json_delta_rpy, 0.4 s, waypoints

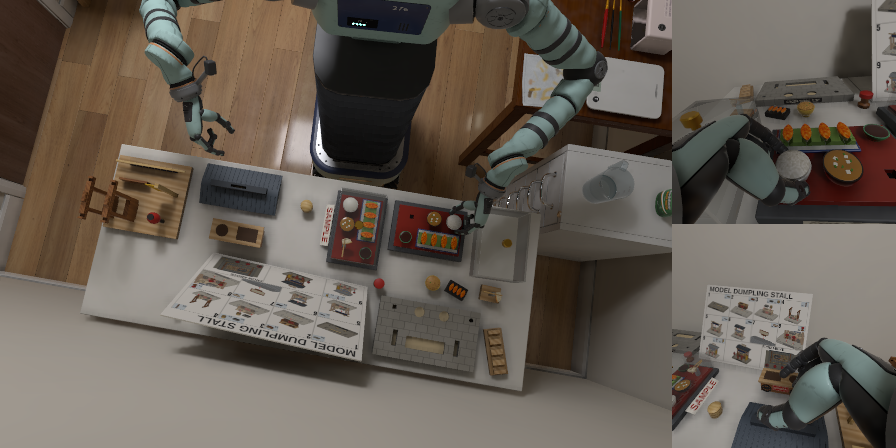R 389 -311 246, 17 64 -75, 97 -26 0, 26, tips 13 12 104, 12 66 105, 5 36 62. L 477 258 47, 22 -58 -78, -94 -35 -1, 24, tips 13 -14 104, 12 -62 105, 6 -38 53. Base. Camera 675 -34 1184, -14 -1 -99, -11 99 0

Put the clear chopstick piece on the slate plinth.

{"right": {"position": {"x": 0.1, "y": 0.0, "z": 0.0}, "rotation": {"roll": 0.1, "pitch": 0.0, "yaw": 0.0}, "grip": 0.33, "thumb": {"thumb_x": -0.1, "thumb_y": -0.1, "thumb_z": 0.0}, "index": {"index_x": 0.0, "index_y": -0.1, "index_z": 0.0}, "middle": {"middle_x": 0.0, "middle_y": 0.0, "middle_z": 0.1}}, "left": {"position": {"x": 0.0, "y": -0.1, "z": -0.1}, "grip": 0.41, "thumb": {"thumb_x": -0.1, "thumb_y": 5.3, "thumb_z": 0.0}, "index": {"index_x": 0.0, "index_y": -7.0, "index_z": 0.0}, "middle": {"middle_x": 0.0, "middle_y": 0.0, "middle_z": 5.0}}, "base": {"forward": -0.1, "left": 0.1, "turn_left": 0.0}}
